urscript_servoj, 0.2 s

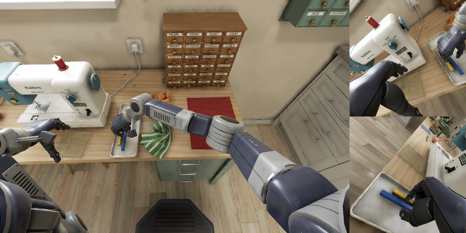R joints -19 57 -66 44 74 -51 -41, 445 233 264, 0 0 -100, -1 100 0, 10, tips 15 29 125, 16 64 126, 6 43 74, -10 41 66, -21 39 59. L joints 85 19 -38 131 34 -109 -14, 330 380 430, 0 0 -100, -98 -17 0, 96, tips 15 12 123, 21 -106 124, 4 -106 125, -13 -107 122, -28 -104 102. Torso joints 586. Base. Head 0 55. Camera 105 2 903, 57 0 -82, 0 -100 0
servoj([-0.3343, 0.9988, -1.1514, 0.7748, 1.2945, -0.8914, -0.7150]) # right
rq_move(229) # right
set_thumb([0.015, 0.029, 0.125]) # right
set_index([0.016, 0.064, 0.126]) # right
set_middle([0.006, 0.043, 0.074]) # right
set_ring([-0.010, 0.041, 0.066]) # right
set_little([-0.021, 0.039, 0.059]) # right
servoj([1.4885, 0.3269, -0.6618, 2.2798, 0.5904, -1.8959, -0.2438]) # left
rq_move(0) # left
set_thumb([0.015, 0.012, 0.123]) # left
set_index([0.021, -0.106, 0.124]) # left
set_middle([0.004, -0.106, 0.125]) # left
set_ring([-0.013, -0.107, 0.122]) # left
set_little([-0.028, -0.104, 0.102]) # left
set_torso([0.586])
set_base([0.000, 0.000, 0.0000])
set_head([0.0007, 0.9609])

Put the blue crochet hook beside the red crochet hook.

servoj([-0.3389, 0.9904, -1.1480, 0.7620, 1.2961, -0.8816, -0.7288]) # right
rq_move(228) # right
set_index([0.015, 0.064, 0.126]) # right
set_base([0.000, 0.000, -0.0001])
